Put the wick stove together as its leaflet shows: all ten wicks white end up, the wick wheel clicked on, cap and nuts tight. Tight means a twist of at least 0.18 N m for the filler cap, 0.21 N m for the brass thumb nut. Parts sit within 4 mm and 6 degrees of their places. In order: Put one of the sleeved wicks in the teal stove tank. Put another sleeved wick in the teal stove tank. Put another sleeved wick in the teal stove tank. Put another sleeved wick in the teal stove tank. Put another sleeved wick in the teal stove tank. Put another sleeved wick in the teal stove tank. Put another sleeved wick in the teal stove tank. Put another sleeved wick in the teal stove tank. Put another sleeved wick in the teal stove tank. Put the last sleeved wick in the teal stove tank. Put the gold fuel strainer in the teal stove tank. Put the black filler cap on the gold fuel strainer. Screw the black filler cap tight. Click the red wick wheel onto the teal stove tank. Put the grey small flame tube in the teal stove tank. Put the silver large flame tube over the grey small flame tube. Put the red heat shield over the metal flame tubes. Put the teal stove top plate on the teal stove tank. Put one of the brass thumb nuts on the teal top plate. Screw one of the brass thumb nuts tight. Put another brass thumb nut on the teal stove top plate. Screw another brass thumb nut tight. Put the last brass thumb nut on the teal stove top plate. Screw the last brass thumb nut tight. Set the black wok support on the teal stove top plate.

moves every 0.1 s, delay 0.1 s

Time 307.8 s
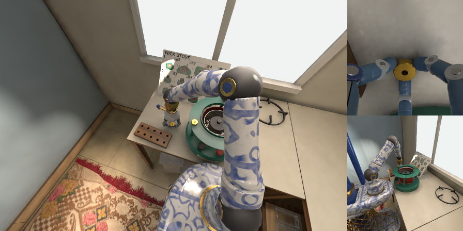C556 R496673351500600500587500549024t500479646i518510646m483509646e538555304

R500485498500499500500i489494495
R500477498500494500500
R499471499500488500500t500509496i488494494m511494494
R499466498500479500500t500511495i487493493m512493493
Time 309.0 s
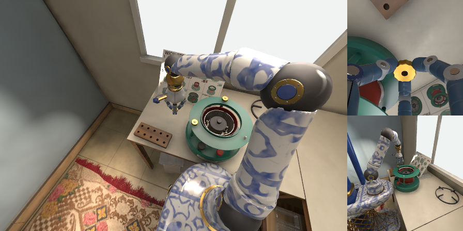C556 R501629348500600500494500600023t500480646i517509646m483509646e552542288

R529470483499463500500e524498489
R533477480499463500500e527499487
R536482478499462500500e529501486
R539488477499462500500e534504487
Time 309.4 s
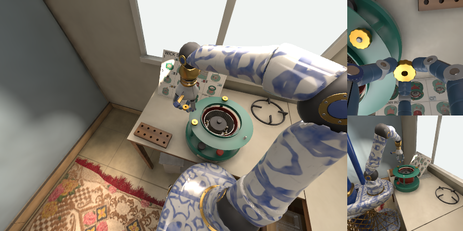C556 R514618341500600500441500581023t500480646i517509646m483509646e560536275

R541493476499462500500e541509491
R541497475499463500500e546515494
R540500476499463500500e549521496
R539502476499463500500e550525498
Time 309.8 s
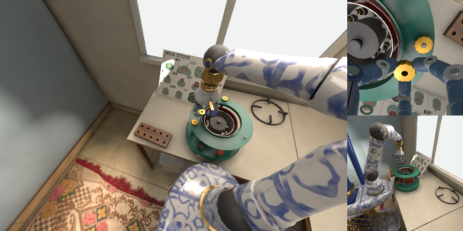C556 R534615331500600500404500528023t500480646i517509646m483509646e580539261

R539503476499463500500
R539504476499462500500
R539504476499462500500
R538504477499463499500
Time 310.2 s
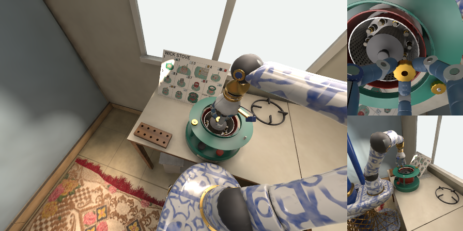C556 R551616321500600501404500470023t500480646i517509646m483509646e601551252

R536504477499465499500
R532504480499469500500
R527503483499474500500
R523503485499481500500
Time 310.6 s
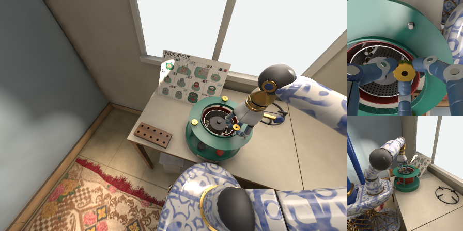C556 R566618313500600501429500430023t500480646i517509646m483509646e613565244

R519502487499488500500
R514502490499494499500
R510502493
R505501495
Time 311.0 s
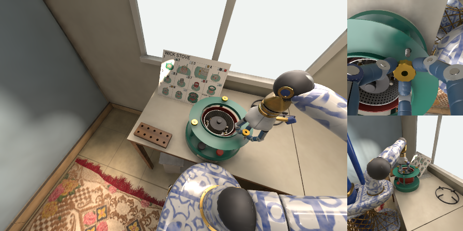C556 R572618310500600500437500422023t500480646i517509646m483509646e616570240

Ri485492493
hold
hold
hold
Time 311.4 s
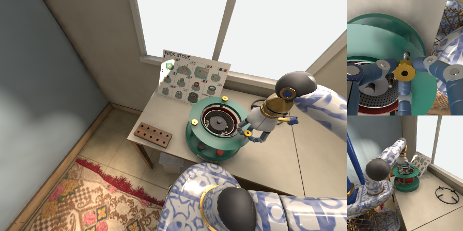C556 R573618309501600500437500422023t500480646i517509646m483509646e617571238

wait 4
R499500498499500501500t500517492i479489488m521489488
R501501497497500501500t500518491i478488486m522488486e498497515
R503503496496500500500m523487486e496493513
R501503497i478488486e496492512
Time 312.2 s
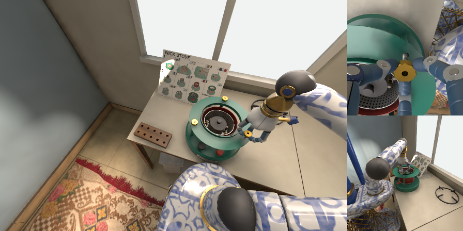C556 R574619309500600497437497422022t500481646i517509646m483509646e616570239

R499504498e497494511
R499505498
R500505498
R500505498
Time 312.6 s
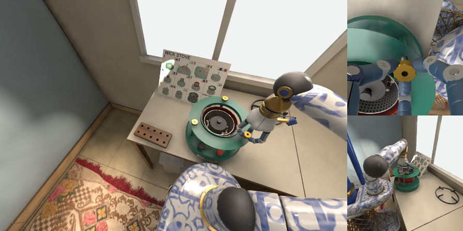C556 R574621309500600495437497422022t500481646i516509646m483509646e615567238

R499505498
R499505498
R499506498
R499506498
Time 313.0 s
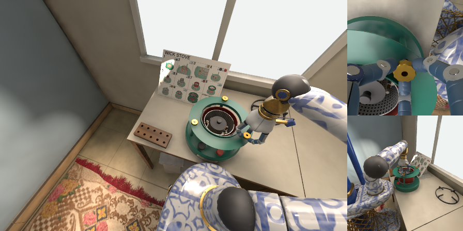C556 R574623309500600495437497422022t500481646i516509646m483509646e615568237

R499505498
R499505498
R498504498
R498502498
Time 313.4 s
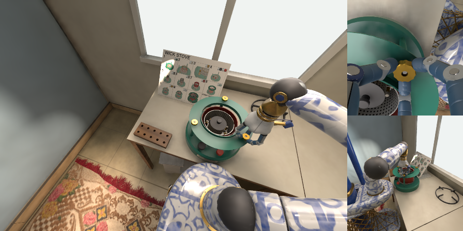C556 R574625309501600496437497422022t500481646i517509646m483509646e615569237

hold
hold
R498500498500510500500t500517492i479490488m521488487
R499500498501522500500t500515493i480491489m520489488
R499500498502537500500t500514493i481492490m518489489
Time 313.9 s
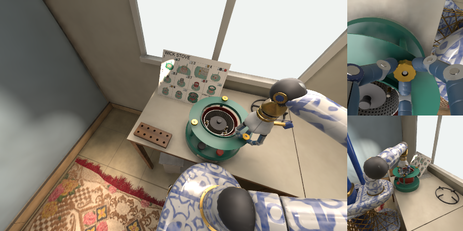C556 R574625309500600496429497430022t500480646i517509646m484509646e614567236

R499500498503550500500t500513494i481492491m517489491
R499499498503556499500i482493491m516490491
R499499497503557499500
R499500497502557499500t500512494i483493491m516490491
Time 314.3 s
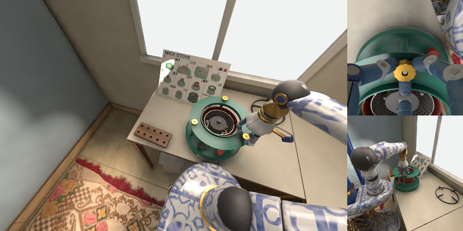C556 R574625309500600500400500499023t500480646i517509646m483509646e603554228

R499499497501557500500t500512495i484493492
R499499497500556501500i484493492
R499499497500557501500
R498499496500557500500
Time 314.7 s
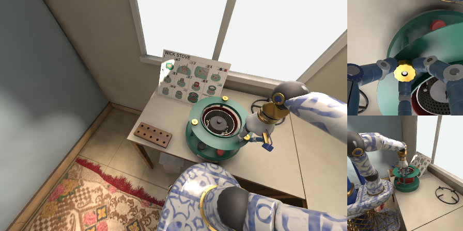C556 R574625309500600500435500576023t500480646i517510646m483509646e587542226

R498499495500557500500
R498499495500556500500
R497499495500556500500
R497499495500557500500e462482527
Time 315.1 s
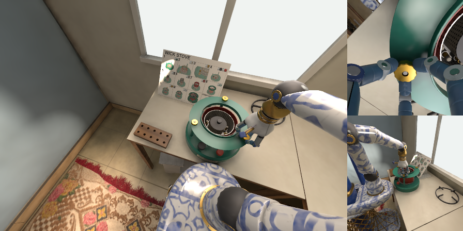C556 R574625309501600499507501600023t500481646i516510646m483510646e575536226

R497499495500557500500e463484529
R497499495500556500500e466486529
R497499494500556500500e470489529
R497499495500556500500e473491529
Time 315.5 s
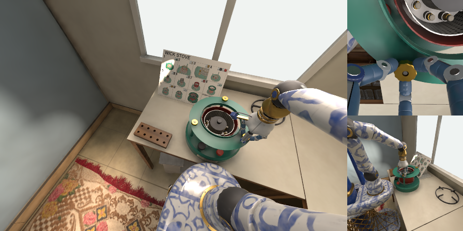C556 R574625309500600499581500558023t500481646i517510646m483510646e564532228

R497499495500557501500e479493528
R497499495500557501500e485494527
R497499494499557500500e488495525
R497499494499557500500e488495525
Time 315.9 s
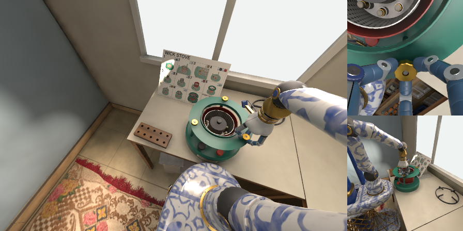C556 R574625309499600500593500463023t500481646i518510646m484510646e559531230

R497499495499556500500e487495525
R497499495500557500500e484494526
R497499495500553500500i483495492m514490491
R497499495499532500500
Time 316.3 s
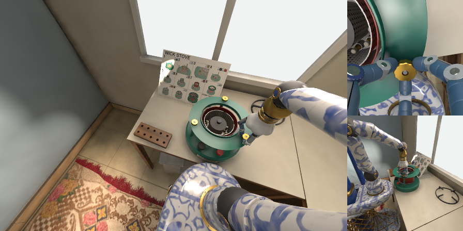C556 R575625309499600500531500405023t500480646i518509646m484510646e558530230

hold
hold
hold
R498500496500500500500
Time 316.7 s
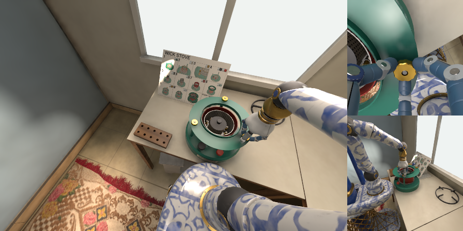C556 R575625309499600500513500401023t500480646i517510646m483509646e557530230

hold
hold
hold
R498500497500500500500
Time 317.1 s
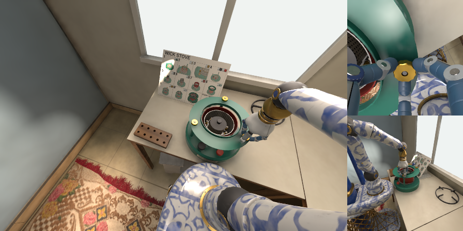C556 R575626309500600500513500401023t500480646i517510646m483509646e557530230

hold
hold
hold
R497499496499498501500t500508496i489495495m512493494
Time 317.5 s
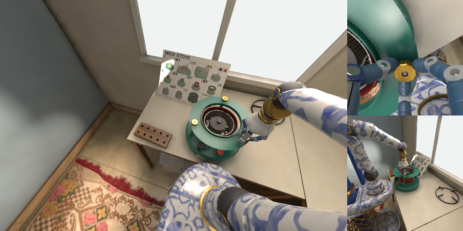C556 R575626309500600500513500401023t500481646i516511646m482509646e557530230

R497498495499493501500t500502499i497498499m504498499
R497496495499481501500t500499500i501500500m500501500
R496495495499468501500t500499500i501501500m499501500e493496523
R496495496500456501500t500499499i501501499m498502499e494496522
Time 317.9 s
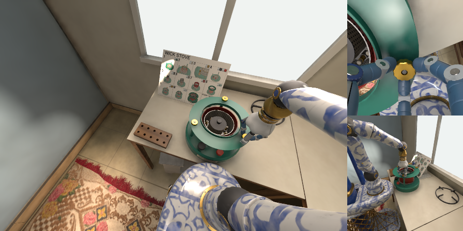C556 R575624309499600499540499408027t500477647i518511647m481510646e559531230

R497496496500448501500t500499499i502501499
R498498496499446501500i502501500m498501500
R497500496499445501500
R497500495499444502500t500499501i502501501m499501501e507499520
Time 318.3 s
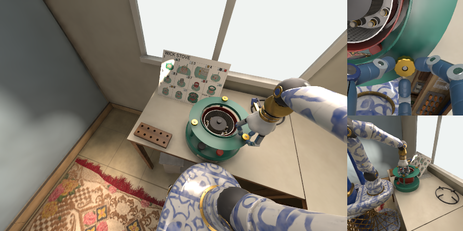C556 R575623309500600499595500467030t500477646i520512646m480511646e566532228

R498500495499444502500t500499501m499501501e510500519
R498501496500444501500i502500500m499502500
R498501496500444501500t500499500m499501500
R498501497499445501500
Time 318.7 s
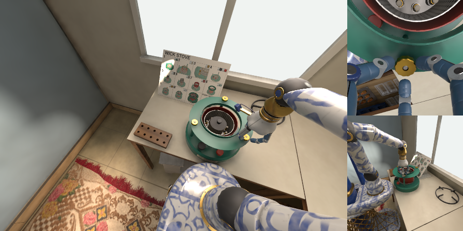C556 R575623309500600500586500551033t500475647i521513646m479512646e576537225

R498501498499445500500
R499501498500445500500
R499501498500444501500
R499501498499444501500
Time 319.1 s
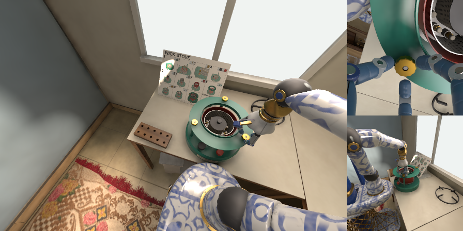C556 R575623309501600500517500599034t500475646i522513646m478512646e592546226

R499501499499445500500
R499501498500445500500
R499501498500445500500
R499501498499445500500
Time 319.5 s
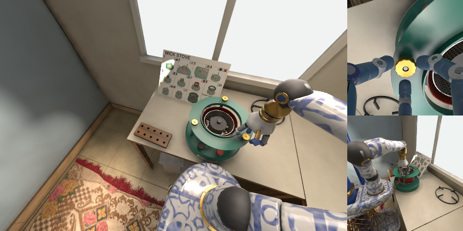C556 R575623309501600501437500578034t500475646i522513646m478512646e606558229

R498500499499444500500
R499500499499445500500
R499501498499445500500
R499502498500445501500
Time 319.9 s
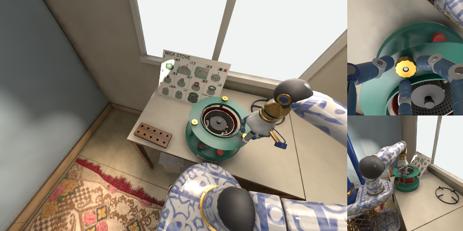C556 R575623309500600501401500513034t500475646i522513646m478512646e614568234

R499503498500445500500e512520524
R499504498499445500500e505507518
R499505498499449500500e503505517
R500504499500468500500e502503515
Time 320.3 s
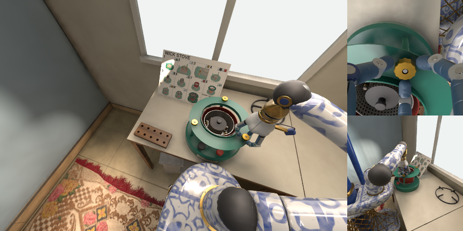C556 R575625309499600500431499428034t500475646i522513646m478512646e620577239

Re501501514
hold
hold
R499500498500502500500t500502500i498499500m502499500
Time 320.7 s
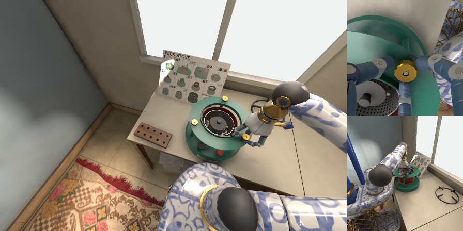C556 R575626309500600500438500422034t500475646i522513646m478512646e620577239

R499500498500503500500t500505500i496498500m504498500
R499500498501503500500
R499500498501506500500t500505500i496498500m504498500
R499500498500517501500t500505500i500499500m504498500
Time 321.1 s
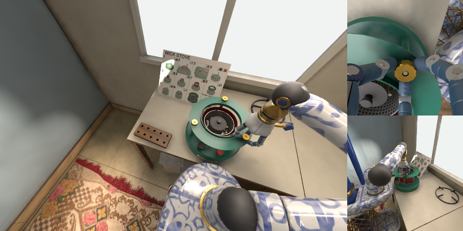C556 R575626309500600500434500425027t500479647i519511647m481511646e620576238

R499500499500531501500t500502499i497498499m502498499
R500500498501543500500t500506497i491495496m507495496
R500500497501551500500t500510495i485492493m512491493
R500499498501555500500t500513494i483491491m514489492
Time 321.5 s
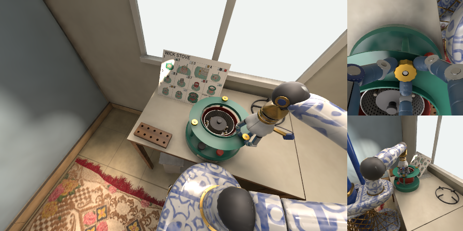C556 R575626309500600501402500479024t500480646i518510646m483511646e613565232

R500499498500556500500
R499499498501555500500
R499498498501555500500i485491492
R499498497501555500500e472472511
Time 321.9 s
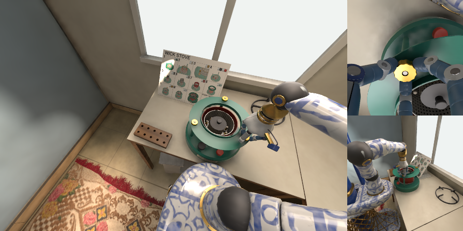C556 R574626309501600500414500551023t500481646i517510646m484510646e603555228

R499498497501555500500
R499498497501555501500
R499498496501555501500
R498498495500555500500
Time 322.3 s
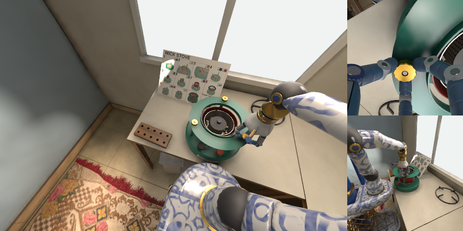C556 R575626309501600500482500598023t500481646i517510646m483510646e589543226

R498498495500556500500
R498498495500555500500
R497498495500555501500
R497498495500555500500
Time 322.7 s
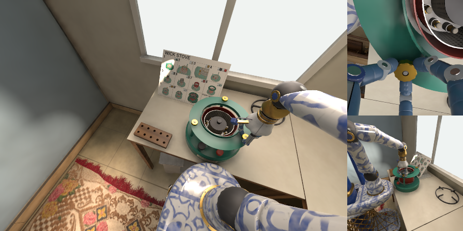C556 R575626309500600499571501570023t500481646i517511646m483511646e571534227

R497498495500555500500m513488492e464486528
R497498495500554500500e467488529
R497498495500555500500e471490529
R497498495500555500500e474491529
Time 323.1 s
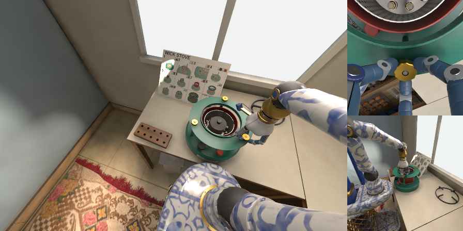C556 R575626309500600499600500492023t500481646i517510646m484510646e561531229

R497498495500555500500e480493527
R497498496500556500500e485494526
R497497496499555500500e489495525
R497497496499555500500e486495526
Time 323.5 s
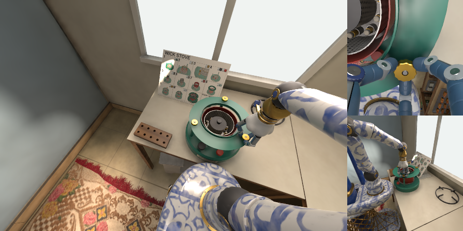C556 R575626309499600499559500419023t500481646i517510646m484510646e560531230

R498497496500551500500e482494526
R498498496500532500500e483494526
R498498496500511500500
hold
